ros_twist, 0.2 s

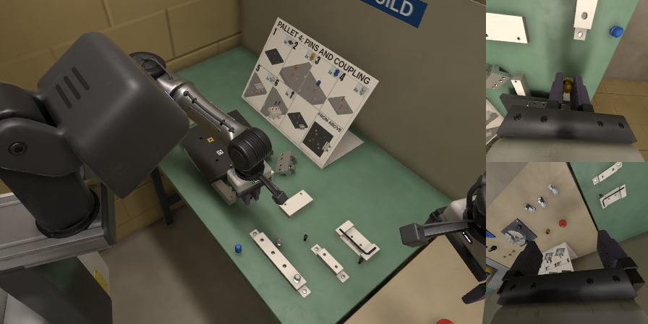R 624 -55 345, 0 0 -100, 0 100 0, 94. L 409 303 104, 0 0 -100, -96 -28 0, 16. Base. Camera 258 -191 847, 17 62 -77, 96 -27 0

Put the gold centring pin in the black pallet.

right_twist: {linear: {x: 0.000, y: 0.000, z: 0.000}, angular: {x: 0.00, y: 0.00, z: 0.00}}
right_gripper: {position: 0.094}
left_twist: {linear: {x: -0.059, y: 0.224, z: 0.000}, angular: {x: 0.00, y: 0.01, z: 0.46}}
left_gripper: {position: 0.000}
cmd_vel: {linear: {x: 0.000, y: 0.000}, angular: {z: 0.00}}
